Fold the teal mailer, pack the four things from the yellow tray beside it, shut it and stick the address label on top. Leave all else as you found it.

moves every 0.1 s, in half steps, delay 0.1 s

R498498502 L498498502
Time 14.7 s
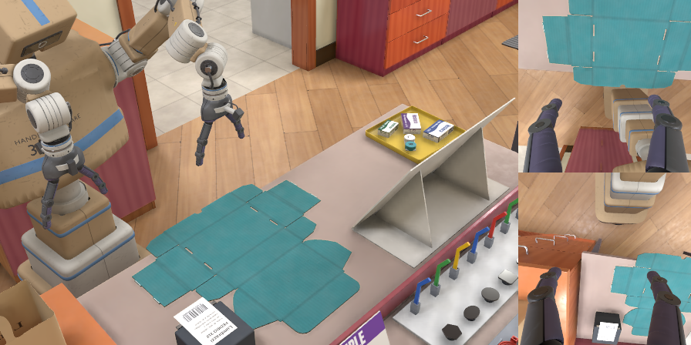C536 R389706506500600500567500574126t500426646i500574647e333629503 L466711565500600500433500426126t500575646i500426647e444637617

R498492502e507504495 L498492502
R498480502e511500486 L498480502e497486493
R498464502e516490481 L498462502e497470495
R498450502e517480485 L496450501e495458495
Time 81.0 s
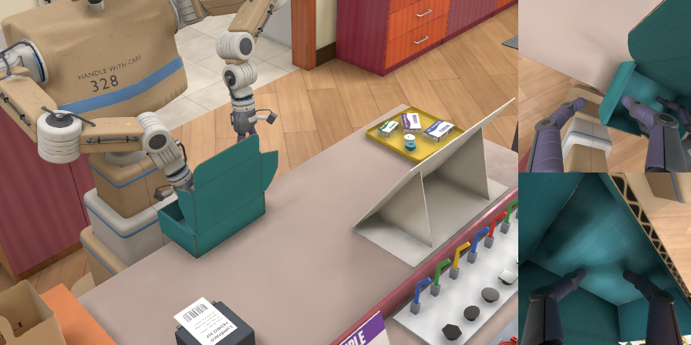C536 R454755546535594500502500600055t500463646i500535646e384672525 L487730578500597478479478405053t500535646i500465646e502639641

Ri500496502 L572486505492438539500
Rt500502501 L565492485492438539500
L561494474492440537500
L560496466492440539500
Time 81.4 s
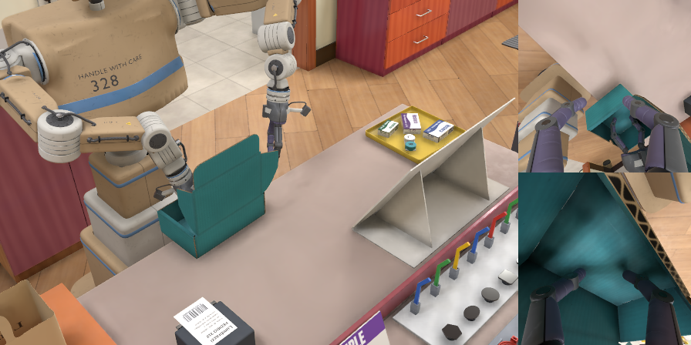C536 R454755546535594499502500600055t500464646i500535647e384672525 L501728577484594468528474408054t500535646i500465646e509645651

Rt500502500 L558496459490444537500
R492524498 L554492450481466533500
L544488440470490526500
L526484428457518517500
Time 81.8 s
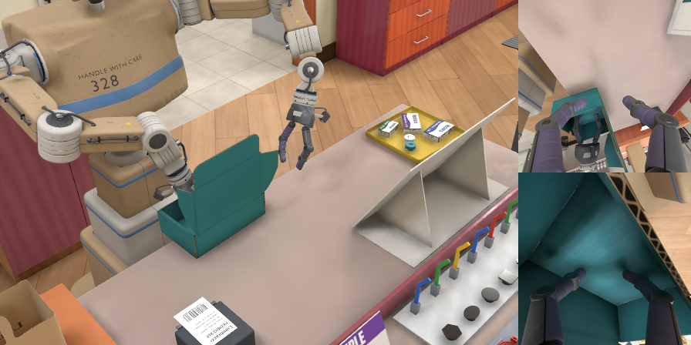C536 R454755546535594500502500600055t500464646i500535647e384672525 L511727568474585455556475421054t500535646i500465646e510651651

L502482423451534510500
L470484430453530508500
Ri500497501 L445490453459520508500
L438494495466516507500
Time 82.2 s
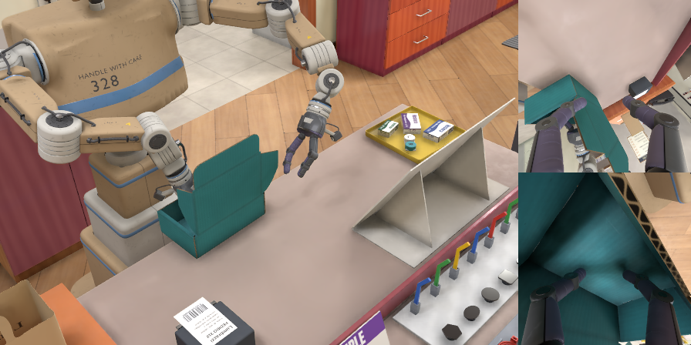C536 R454755546535594500502499600055t500464646i500536647e383672525 L508724553456564437544454423054t500535646i500465646e509662647

L440494530469514503500
L435492545469510510500
L430486538473504521500e513538574
L436472511485496534500e504532540
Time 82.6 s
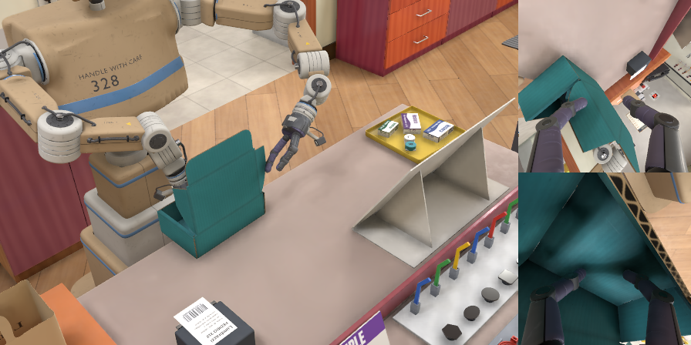C536 R454755546535594500502500600055t500463646i500535646e383672525 L497722559449549429542442430053t500535646i500466646e512668659

L445460482492492537500e495532513
L452454459493496521500i500498501e493520484
L456454450489504496500i500498501e495496466
L462454447476514470500
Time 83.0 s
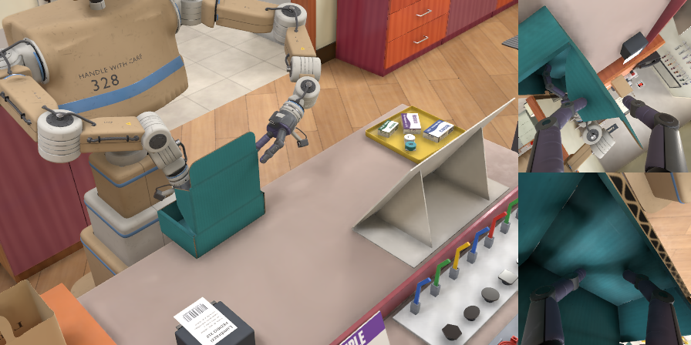C536 R454755546535594500502500600055t500464646i500535646e383672525 L487715555443534425553446435054t500535646i500465646e512673663

Ri500497502 L470456451465520454500
L481462457458524446500
L486470470460524448500t500496500i500508499
L484482486462522449500t500494499i500511498
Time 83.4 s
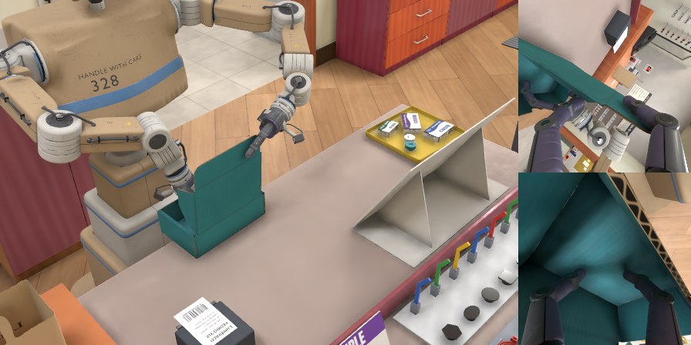C536 R454755546535594500502500600055t500464646i500536646e383672525 L482707546443534425523419446057t500536646i500462647e511669655

L483490503463520451500
L481496510465520454500t500496499i500510498
L484498509466520456500t500496499i500511498
L486502509465520454500t500496500i500512498
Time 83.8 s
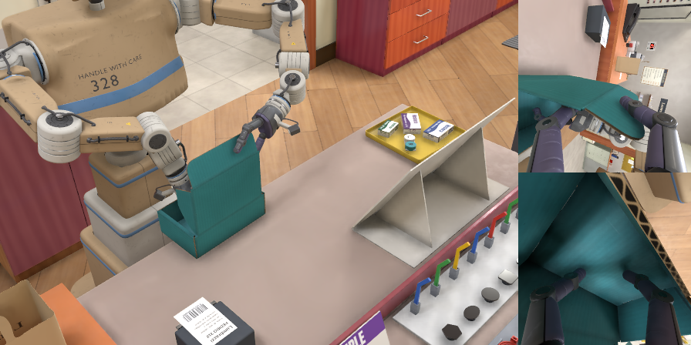C536 R454755546535594500502500600055t500463646i500535647e383672525 L478706547443534425483406470047t500530645i500466646e512665655

L486510509463520453500i500510499
L486522509463520453500t500499501i500506500
L486536509466518456500t500501501i500503500
Rt500503501 L491554504i500499500
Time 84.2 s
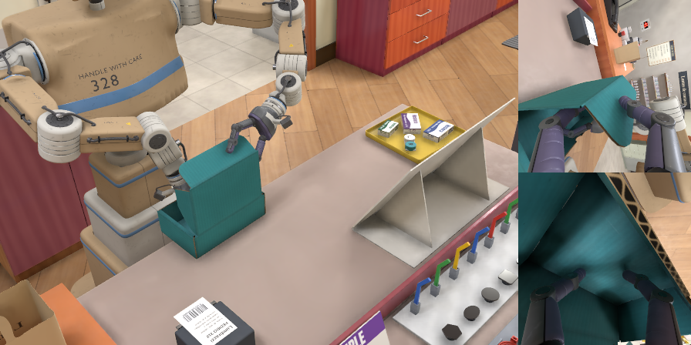C536 R454755546535594500503500600055t500463646i500535647e383672525 L476708549443533425456410493039t500530646i500474645e512665656

Ri500498501 L498568502499502496500t500501500i500494501
L513570499516492520500t500499500i500492502
Rt500503500i500498501 L518554502524486530500i500492502
L506508511515492516500e502498509
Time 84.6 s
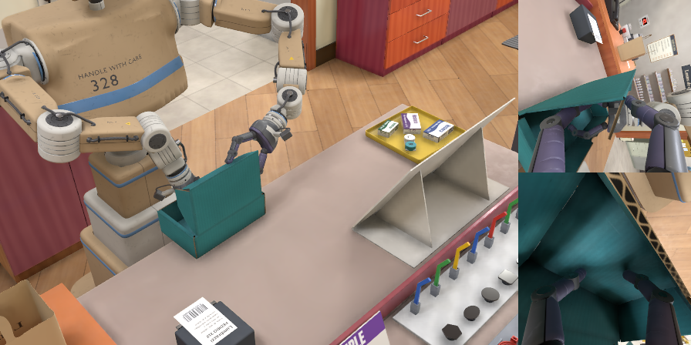C536 R454755546535594499503500600055t500464647i500536647e384672525 L477720549443533425458410493048t500538646i500472646e511671655

L489460522502498498500t500494499
L486426526502500498500
L498422530508496510500
L516432538513494515500
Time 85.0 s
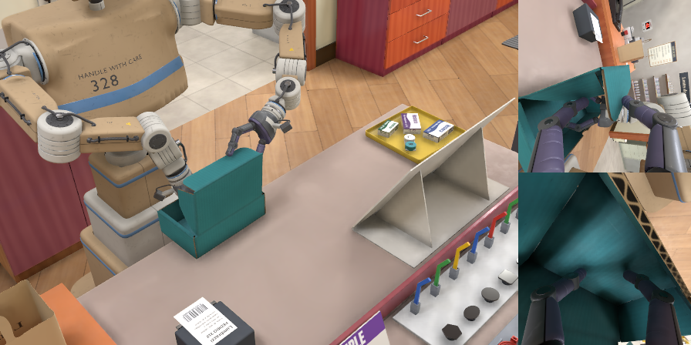C536 R454755546535594499503500600055t500464646i500536646e384672525 L476709554444534425463408487048t500533646i500468647e513665662

L534452550515492516500t500502500i500498500
Rt500502500 L556474565514494509500
L563486571509498504500t500503500i500497500
L541492548504500501500
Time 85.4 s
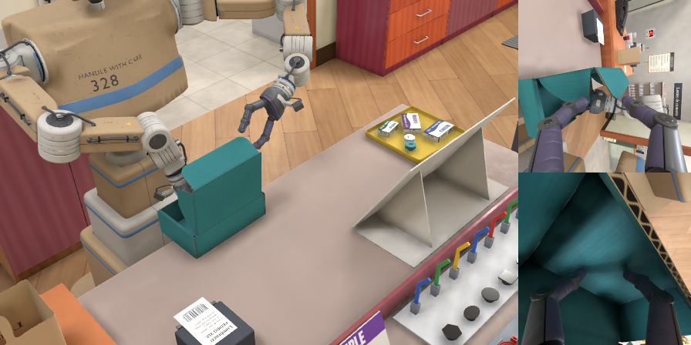C536 R454755546535594499503500600055t500464646i500536646e384672525 L487703567445536425470407477051t500534646i500467647e514660675

hold
L498498500
hold
hold
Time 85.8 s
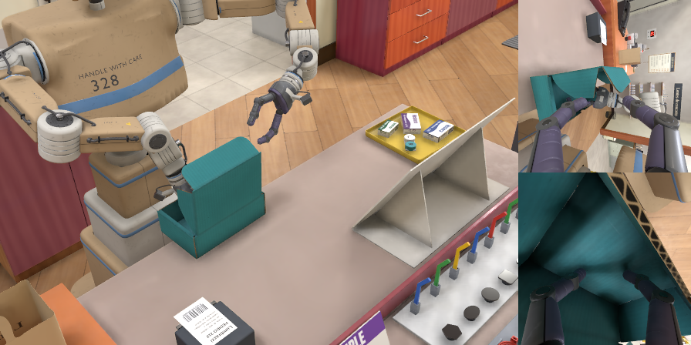C536 R454755546535594499503500600055t500464646i500536646e383672525 L489703569444537425470407477053t500535646i500465647e514660677

Ri500497502
hold
L498500502
hold
Ri500498502
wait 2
R494516501 L506498511511490506500
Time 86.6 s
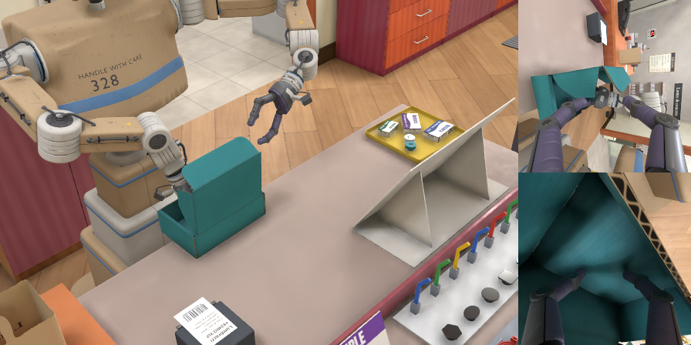C536 R454755546535594500503499600055t500464646i500535647e383672525 L489703569444537426470407477053t500535646i500465647e514660677

R494504501 L522500533527474518500
R496494501498500500500 L527502547537464526500
R498488502 L522504548541460529500
R502484500501514494500t500499500 L510510541541462527500e492482529
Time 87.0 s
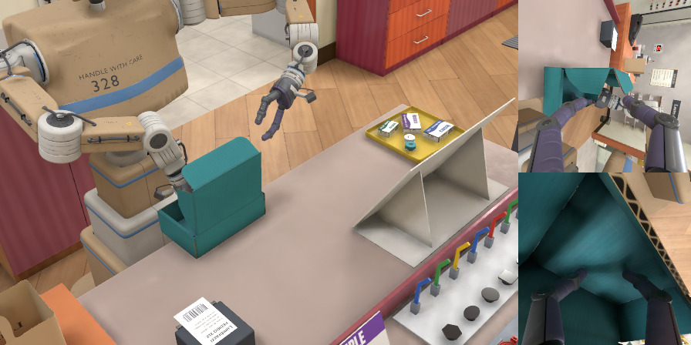C536 R454755546534594500502499600052t500466646i500535648e383672525 L493704574451543424485410459053t500535646i500465647e514659683

R504486501507536487500t500498500i500501499e495504497 L507516536541462527500e494482519
R509492498510552482500 L504524529541460527500
R513494497510558480500 L504528529543460528500
R516496493512556480500i500501499 L500532527541462527500
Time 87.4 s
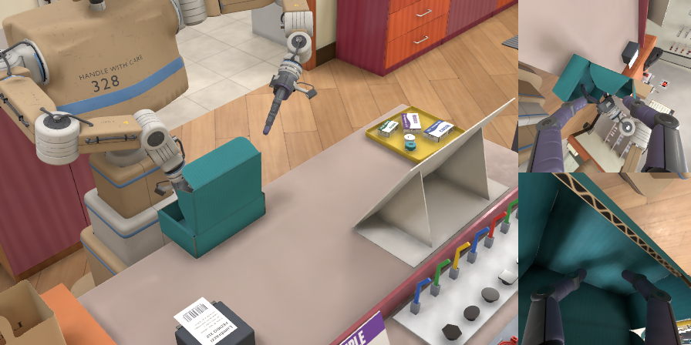C536 R456752545542590494529493596053t500464646i500534647e382674524 L496709583464558427521429433053t500535646i500465647e513655690

R519496488510556480500 L500534527541462527500
R520498484510558480500 L499536524543460528500
R520498482510556480500 L497534524543460528500
R526496475510542484500 L497530524541460527500
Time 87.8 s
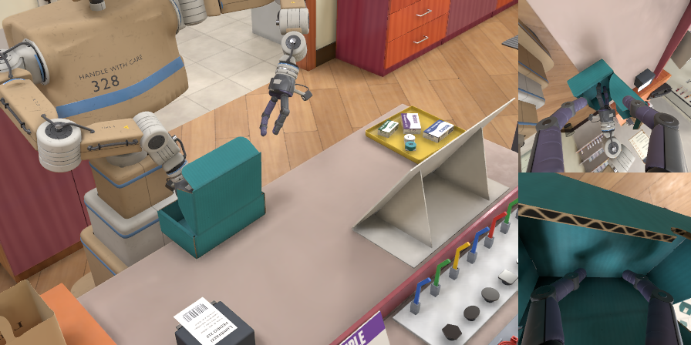C536 R461752542549585482562480576054t500464646i500535647e382680526 L497716588470572437553457426053t500535646i500465647e513654687

R532496464504522491500 L497526526541460529500
R538498457 L497524526537456526500e503490478
R540498455 L495522525532450521500e502492490
R541496453 L492518527527446518500e499496496
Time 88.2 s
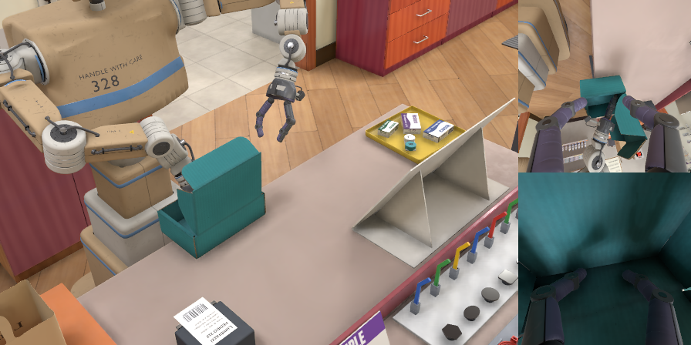C536 R467752536551583477571475566054t500464646i500535647e384680527 L497722593471580448576486436053t500535646i500465647e513653684

R541496450500502500500 L492516527525442516500
R542496448 L490514527523444515500
R542498448 L490516527525444518500
R528494463 L490512527525444518500
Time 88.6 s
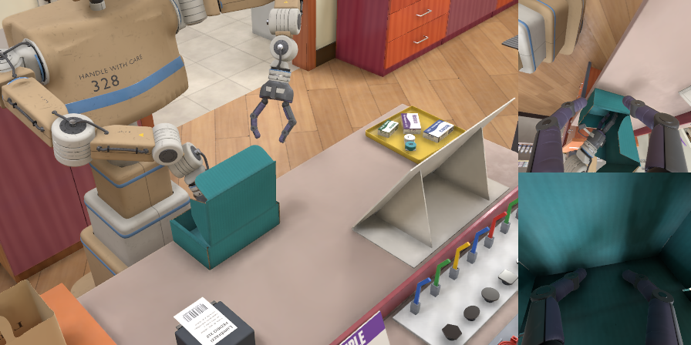C536 R477752526550583477572475565054t500464646i500535647e389678531 L496726599481587454595505470053t500535646i500465647e513653684

R507490487498498498500 L488512526525444518500
R476472517 L488510526525444516500
R448446542e463474453 L486510526525444516500
R426424548502494502500 L488504520520458512500
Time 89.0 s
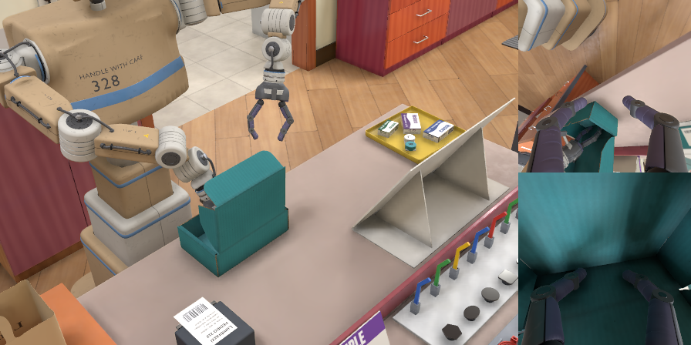C536 R478749523551583477571475566054t500464646i500535647e388675529 L494730605487592464597520516053t500535646i500465647e514652681

R412416540505488507500 L492500510511478506500
R402426518506482509500
R390442499507478514500
R381464491507476514500 L498498500
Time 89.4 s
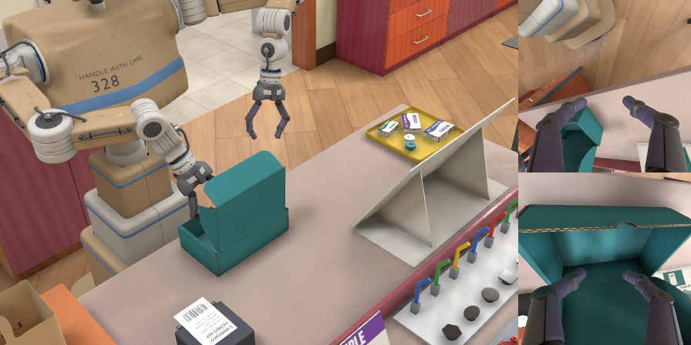C536 R460734530550585484565475572054t500464646i500535647e375667518 L494731607488594469592522531053t500535646i500465647e514651680

R382482489507478514500e410472454
R379494491507478514500e406470461
R375498490507478514500e400478468
R372500487507478514500e397492476
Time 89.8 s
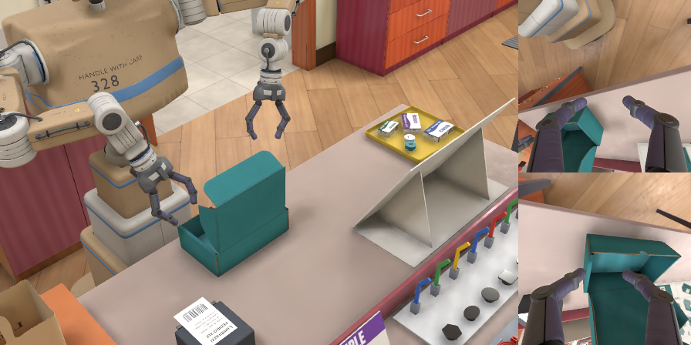C536 R437730528544590495556477580054t500464646i500535647e355663509 L494731607488594469592522531053t500535646i500465647e514651680

R370498485507478514500e393492483
R369498482507476514500
R367498480507476514500
R399500486506484509500
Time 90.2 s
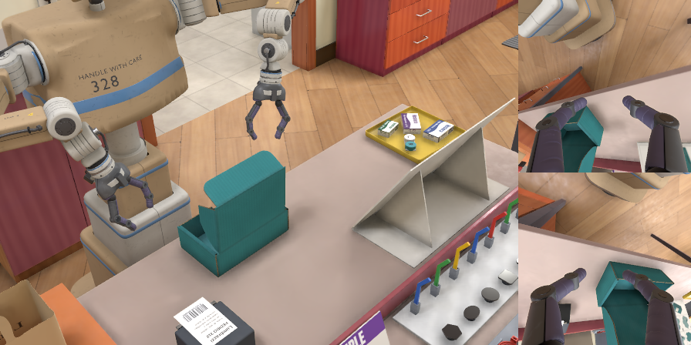C536 R414730525538593504546478586054t500464646i500535647e337661507 L493731607488594469592522531053t500535646i500465647e514652680

R446500495505492505500
hold
hold
R500498502500500502500
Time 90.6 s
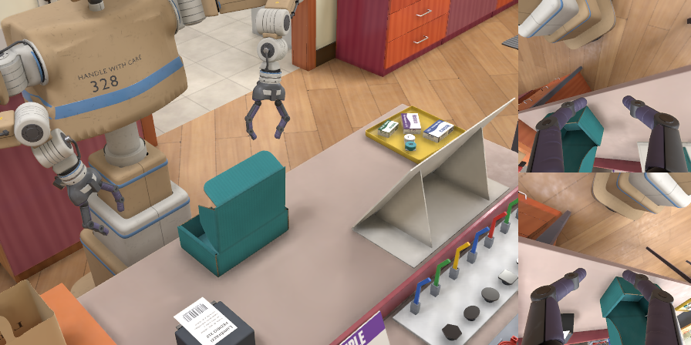C536 R401731523533594509540477589054t500464646i500535647e326661508 L493731607488594469592522531053t500535646i500465647e514652680

hold
hold
L497496503
hold
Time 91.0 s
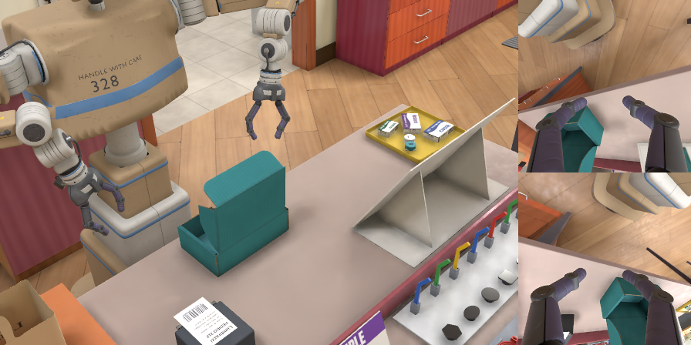C536 R401731523533594509540477589054t500464646i500535647e326661508 L493731607488594469592522531053t500535646i500465647e514652680

hold
hold
B502502495
B505508483
